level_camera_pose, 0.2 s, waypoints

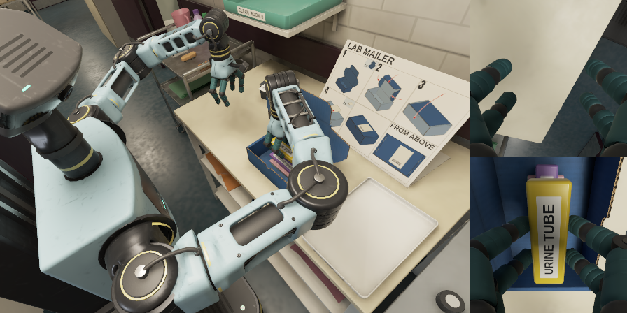R 53 564 530, 0 100 0, -82 0 -57, 29, tips 19 -22 131, 19 23 131, -19 22 131, -19 -22 131. L -100 461 706, 0 100 -1, -58 -1 -82, 66, tips 19 41 131, 19 -41 131, -19 -41 131, -19 41 131. Base. Camera 673, -13 73 67, 98 17 0
R513641382500600500418500443029t500500500i500500500m500500500r500500500 L475615427500600499442499418066t500500500i500500500m500500500r500500500 B500500500

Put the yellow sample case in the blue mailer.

R513645383500600500418500443014t500512496i500482494m500484495r500515495 L475615427499600499442499418066i500501500m500501500 B500499500
